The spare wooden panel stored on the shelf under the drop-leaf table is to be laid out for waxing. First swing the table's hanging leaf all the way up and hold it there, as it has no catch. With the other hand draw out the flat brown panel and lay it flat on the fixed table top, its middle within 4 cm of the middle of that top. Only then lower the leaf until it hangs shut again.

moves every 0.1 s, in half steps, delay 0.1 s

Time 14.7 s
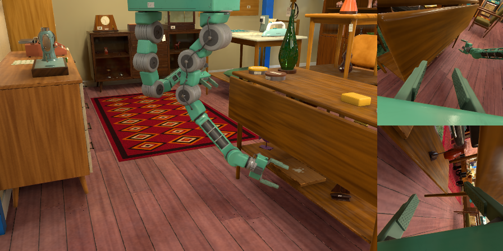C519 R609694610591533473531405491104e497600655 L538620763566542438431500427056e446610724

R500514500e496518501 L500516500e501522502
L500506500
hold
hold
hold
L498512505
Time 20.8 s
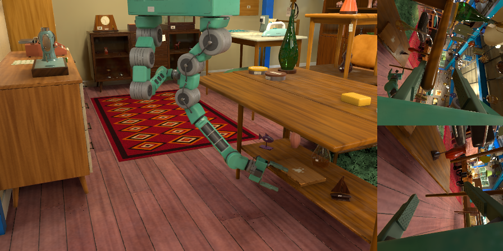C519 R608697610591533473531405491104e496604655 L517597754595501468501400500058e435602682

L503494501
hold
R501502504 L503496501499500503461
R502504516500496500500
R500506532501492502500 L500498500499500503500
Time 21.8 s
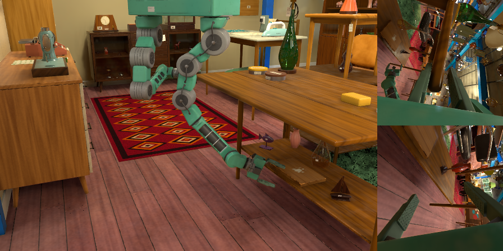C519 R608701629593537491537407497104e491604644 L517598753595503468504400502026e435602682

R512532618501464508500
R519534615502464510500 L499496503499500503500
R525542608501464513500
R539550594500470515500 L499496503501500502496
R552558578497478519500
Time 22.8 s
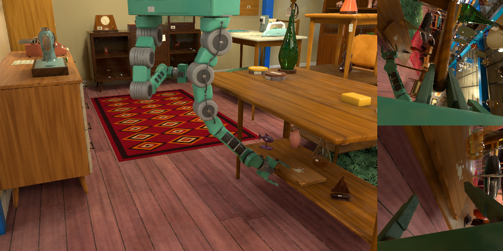C519 R627722666580556522554417515104e516613636 L517597753595504468505400502022e435602682

R520516514498498507500
R510510509
hold
hold
hold
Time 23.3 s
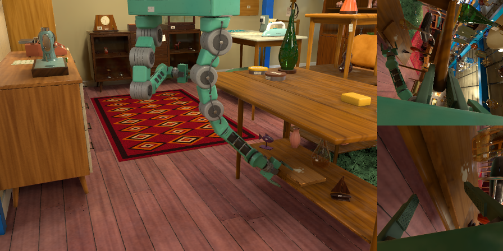C519 R630725669577560523557420517104e523615637 L517597753595504468505400502022e435602683

hold
hold
hold
R500500504
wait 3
R506502504501500502500
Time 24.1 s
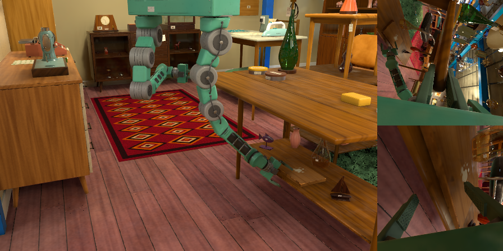C519 R630725669577560523557420517104e523615637 L517598753595504468505400502022e435602683

R514504508
R521508511500500504500
R520516514497500508500
R513526510495500510500
R502532506496500512500
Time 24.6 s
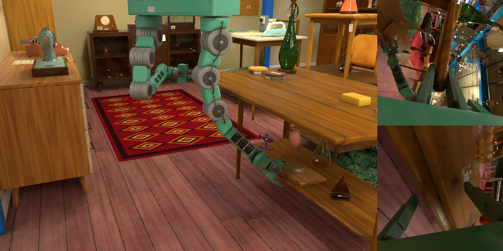C519 R635728671574563522561423518104e530615639 L517598753595504468505400502022e435602683

R492530501497500510500
R476536494
R443540481498500505500
R406540468500500500500
R376542456501500497500
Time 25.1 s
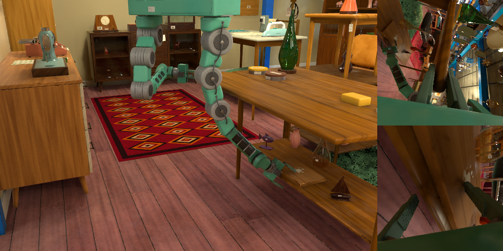C519 R634728670577559523557420517104e530615640 L517598754595504468505400502022e435602682

R373542455501500497500 L494496502499500503507
R409540471 L494496502499500503506
hold
hold
R463536493
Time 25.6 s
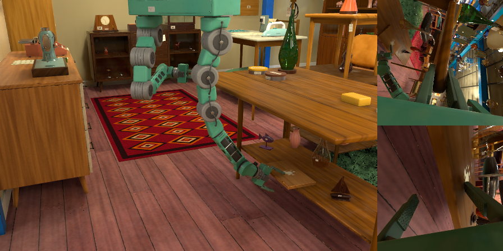C519 R619729664583550525548414514104e520616637 L518597754595504468505400502022e435602683

hold
hold
R476520499498506507460
R488504503501510497460
R503486507503510486460
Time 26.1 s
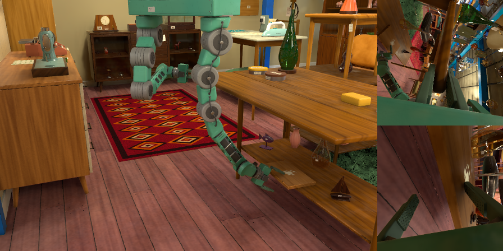C519 R619729664585548522547413512104e520616636 L518597754595504468505400502022e435602683

R518470512505508479500
R522464513506504476500
R514474508505500481460
R504486505504500488460
R499496503502500495464 L498498501
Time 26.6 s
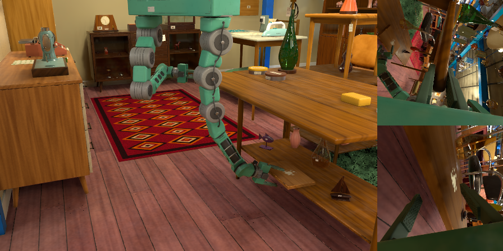C519 R622723666592534521534406508082e524617637 L517597754595504468505400502022e435602683

hold
R499500503
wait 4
R498502501
R497502499
hold
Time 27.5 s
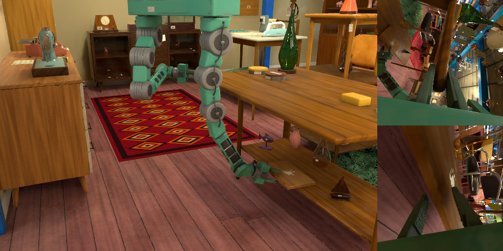C519 R622723666592533521533406507050e525617638 L517597754595504468505400502022e435602683

R498500501
hold
hold
R498498501499500498460
R498494501499500498460
R501492502500500496460
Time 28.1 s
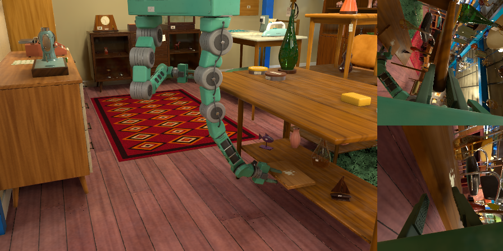C519 R622722666592533521532405507050e524617637 L517597754595504468505400502022e435602683

R501488502502500493500
R501484502502500493500
R501482502503500492460
R501482502503500490460
R503482501503500490500
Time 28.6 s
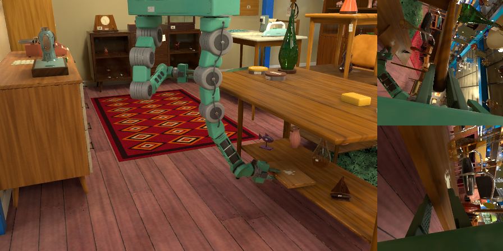C519 R622719666594527521527404506029e524617637 L517597754595504468505400502022e435602683

R503480503501500491500
R503482501503500492500
R500482500503500492500
R495484498503502492500
R490484495503502492500
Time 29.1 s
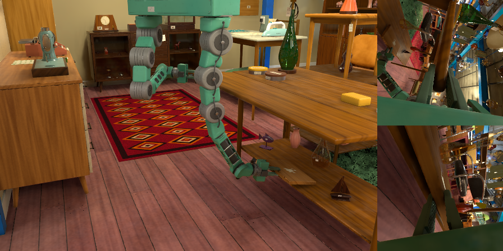C519 R623714666596519522518402505018e524617637 L517597754595504468505400502022e435602683

R486478497503500490500
R480472493503500490500
R470472490503500490500
R462474485503500492500
R460476486503500492500
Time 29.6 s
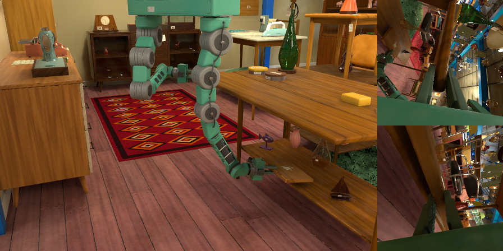C519 R616709664597513522513401503018e516616634 L517597754595504468505400502022e435602683

R457480484
R461484487
R470486490
R480486493
R490490497
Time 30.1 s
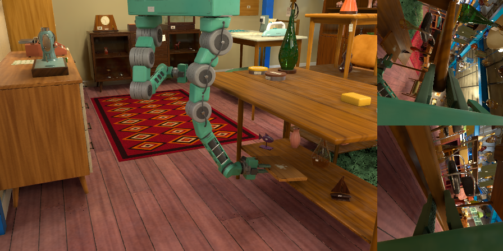C519 R608706660597512522512401503018e508614631 L517597754595504468505400502022e435602683

R496496500
hold
R498496501500500496500
hold
hold
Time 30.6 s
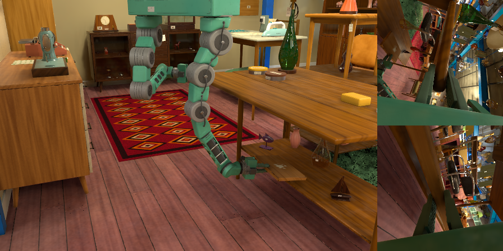C519 R607705660597511522511401503018e507613630 L517597754595504468505400502022e435602683

hold
hold
R503496501
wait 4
L499496503 B500500499
R499496503502500495500 L497496503501498502500 B499500498
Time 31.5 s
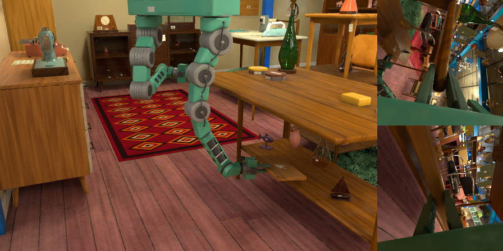C519 R607705660597511522511401503018e507613630 L517597754595504468505400502022e435602683

L498496505 B498500496
R501496502501500497500 L497496508499498503500 B497500495
L497496508499498503500e505506502 B497500494
L495498510501496502500e505506502 B496500492
L494498513501496502500e506504500 B495500490
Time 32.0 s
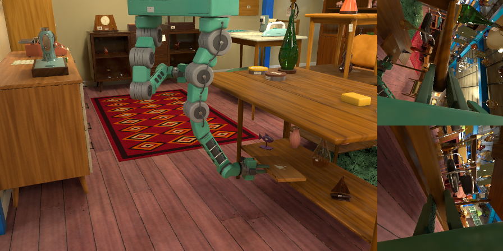C519 R606705657597511521511401502018e505614629 L517597754595504468505400502022e435602683

L495496515499496503500e507500502 B494500489
L495496515499496503500e507500502 B494500488
L493496516499494503500e508502499 B494500486
L492496518501494502500 B493501485
R501496502 L493496520501494502500 B492501484
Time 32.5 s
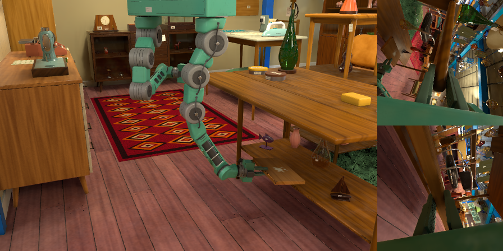C519 R602705649598511516511401502018e499614626 L517597754595504468505400502022e434603683

L494496522499492503500 B491500483
L492496523499492503500 B491500481
L492498524501492502500 B490500480
L492498524501492502500 B490500479
L491498525499492503500 B489500479
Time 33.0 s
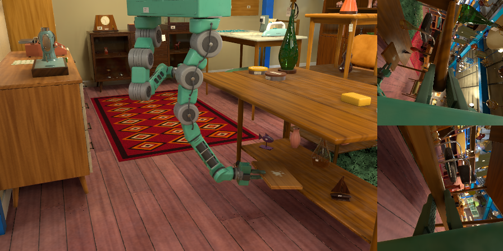C519 R597705639599511510511401501018e494614622 L517597754595504468505400502022e434603683

L491496527499490503500 B489501478
L491496527499490503500 B489501477
L489496528501490502500 B488500476
L490496530501490502500 B488500476
L490496530499490503500 B487500475
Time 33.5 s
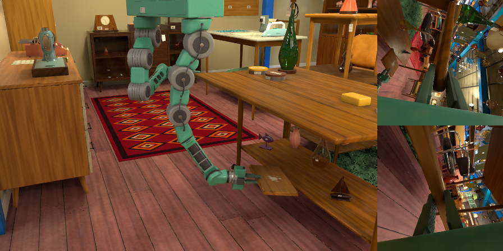C519 R588705625599511501511401500018e483614617 L517597754595504468505400502022e432604683

L490498530499490503500 B488501475
L490498530501490502500 B487501474
L490498530501490502500 B487501474
L489496532499490503500 B487500474
L488496530499490503500 B487500474
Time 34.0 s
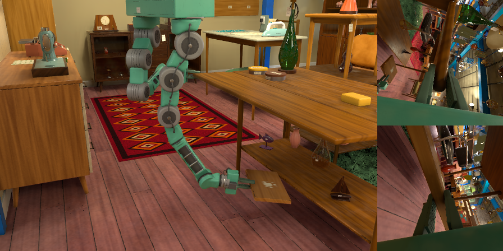C519 R577705612599511492511401499018e472614614 L517598754595504468505400502022e431604684

L489496532499488503500 B487500474
L488496530501488502500 B487501473
L488496530501488502500 B487501474
L490496530501490502500 B487501474
L490496530499490503500 B487500474
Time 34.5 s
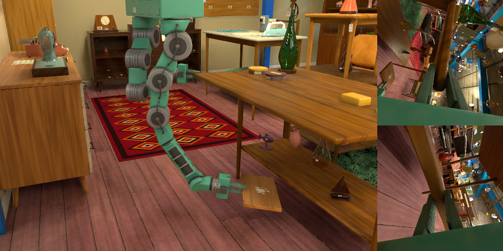C519 R566705599598511483511401498018e461614611 L517597754595504468505400502022e429605684

L490496530499490503500 B488500474
L490496530499490503500 B488500475
L491496527501490502500 B488501476
L491496527501490502500 B488501477
L491496527499492503500 B489500478
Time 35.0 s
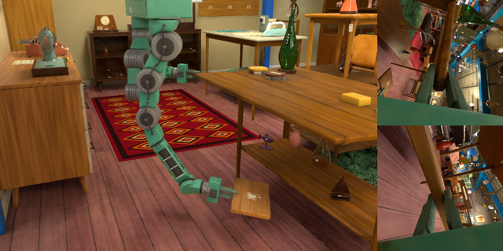C519 R555705589596511475510401497018e452614610 L517597754595504468505400502022e428605684

L491496527499492503500 B489500478
L492496524501492502500 B490500479
L492498523501492502500 B490501480
L494498522499492503500 B491500481
L494496522499492503500 B491500482
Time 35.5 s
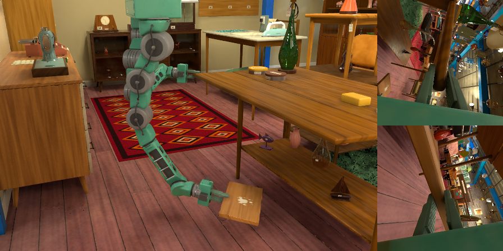C519 R543705581594511468510401497018e443614609 L517598754595504468505400502022e427605685

L495496519499494503500 B492500484
L496496517501494502500 B492501485
L496496517501494502500 B493500486
L495496515499494503500 B494500487
L495496515 B494500489
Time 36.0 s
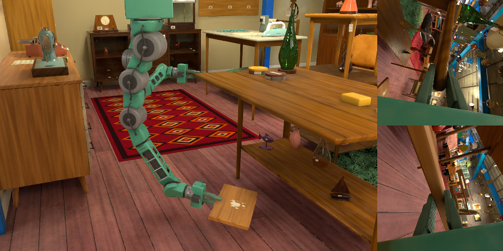C519 R534705575592511462510401496018e435614609 L517597754595504468505400502022e426605685

L496496512499496503500 B495500490
L495496510 B496500491
L497496508501498502500 B497500493
L498496507501498502500 B497500494
B498500496
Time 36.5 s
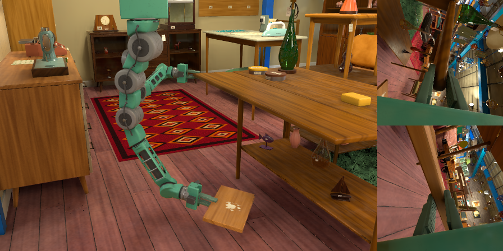C519 R530705572591511459510401496018e431614609 L517597754595504468505400502022e426605686

L499496503 B499500497
hold
hold
hold
R506488487499502496500 L500500500500500500500
R511474474499506496500
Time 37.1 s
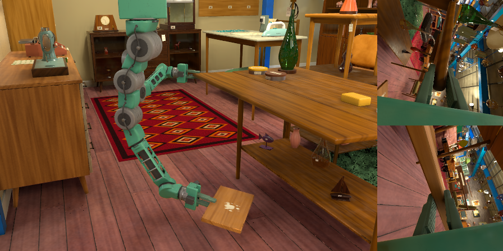C519 R529705572591511459510401496018e430614609 L517597754595504468505400502022e426605686

R519456454499510496500
R523442444498512494500
R527424427497516493500
R530412417497518493500
R530400411497520493500
